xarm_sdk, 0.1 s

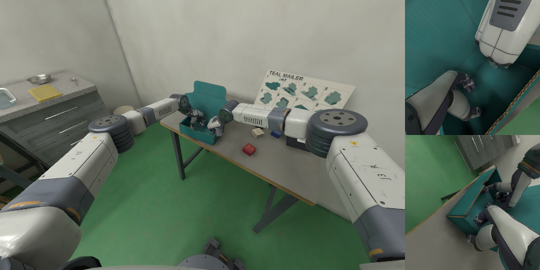R 688 -16 826, 24 -32 -92, 39 89 -21, 4, tips 14 34 123, 20 54 125, 5 53 125, -10 44 56, -22 42 51. L 745 110 819, -5 2 -100, -76 64 5, 43, tips 14 -17 125, 24 -76 125, 6 -75 126, -10 -40 67, -22 -39 59. Base. Head 6 44. Camera 128 11 1344, 72 8 -69, 11 -99 0
right.set_servo_cartesian([688.3, -16.0, 826.1, -167.1, 19.8, 160.7])
right.set_gripper_position(35)
right.move_thumb(13.9, 34.3, 123.5)
right.move_index(19.8, 53.6, 124.7)
right.move_middle(4.7, 52.9, 125.0)
right.move_ring(-10.1, 43.8, 56.4)
right.move_little(-21.7, 41.6, 50.9)
left.set_servo_cartesian([745.1, 110.2, 819.2, 177.0, -1.0, -130.1])
left.set_gripper_position(385)
left.move_thumb(14.5, -17.2, 124.8)
left.move_index(23.7, -76.3, 125.1)
left.move_middle(6.0, -75.1, 125.5)
left.move_ring(-10.1, -40.5, 66.6)
left.move_little(-21.5, -38.7, 59.3)
base.move(0.0, 0.0, 0.0)
head.move(6.4, 43.6)

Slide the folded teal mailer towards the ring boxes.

right.set_servo_cartesian([704.7, -41.3, 822.0, -167.1, 19.9, 164.0])
right.set_gripper_position(0)
right.move_thumb(17.1, 67.1, 107.6)
right.move_index(19.7, 37.5, 117.1)
right.move_middle(4.9, 37.4, 116.0)
right.move_ring(-10.0, 43.4, 56.7)
right.move_little(-21.3, 41.3, 51.4)
left.set_servo_cartesian([751.0, 90.0, 809.2, 175.5, -1.0, -127.1])
left.set_gripper_position(448)
left.move_thumb(14.6, -17.3, 124.8)
left.move_index(23.7, -76.0, 124.9)
left.move_middle(6.6, -89.2, 128.6)
left.move_ring(-10.2, -40.7, 66.5)
left.move_little(-21.3, -38.6, 59.3)
base.move(0.1, -0.1, 0.0)
head.move(6.4, 43.5)
